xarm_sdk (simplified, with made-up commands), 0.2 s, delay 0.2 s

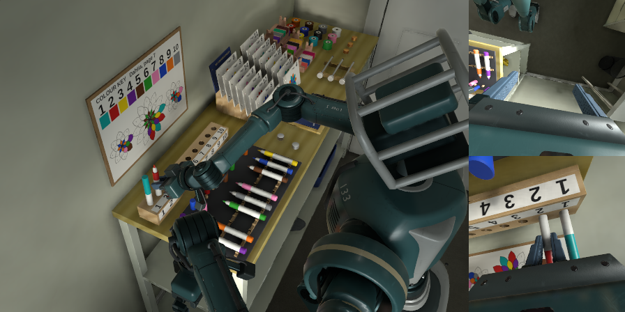R 641 28 94, 82 0 -57, 0 100 1, 17. L 295 343 259, 0 0 -100, 0 100 0, 110. Base. Camera 61 661 1022, 33 -63 -70, -88 -47 0
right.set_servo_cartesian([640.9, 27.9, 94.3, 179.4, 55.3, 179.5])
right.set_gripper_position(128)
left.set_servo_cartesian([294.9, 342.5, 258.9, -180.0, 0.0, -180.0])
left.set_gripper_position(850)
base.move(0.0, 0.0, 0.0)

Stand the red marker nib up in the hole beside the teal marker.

right.set_servo_cartesian([641.2, 27.9, 72.8, 179.4, 55.2, 179.5])
right.set_gripper_position(212)
base.move(-0.1, -0.2, 0.0)
